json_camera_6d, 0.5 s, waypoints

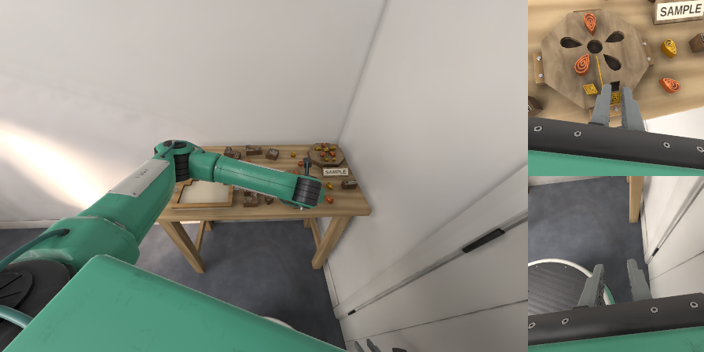R 314 533 585, -7 8 99, 99 -11 8, 30. L 153 61 701, 19 9 98, 95 22 -21, 14. Base. Head 18 45. Camera 1418, 0 -70 -71
{"right": {"position": [0.314, 0.533, 0.585], "rotation": [-0.113, -0.991, 0.070, 0.991, -0.108, 0.078], "gripper": 0.030}, "left": {"position": [0.153, 0.061, 0.701], "rotation": [0.237, -0.970, 0.047, 0.952, 0.223, -0.209], "gripper": 0.014}, "base": [0.000, 0.000, 0.000], "head": [0.312, 0.790]}

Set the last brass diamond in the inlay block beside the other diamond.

{"right": {"position": [0.313, 0.532, 0.585], "rotation": [-0.114, -0.991, 0.070, 0.991, -0.109, 0.077], "gripper": 0.030}, "left": {"position": [0.160, 0.052, 0.724], "rotation": [0.243, -0.969, 0.046, 0.949, 0.228, -0.217], "gripper": 0.010}, "base": [0.000, 0.000, 0.000], "head": [0.310, 0.788]}
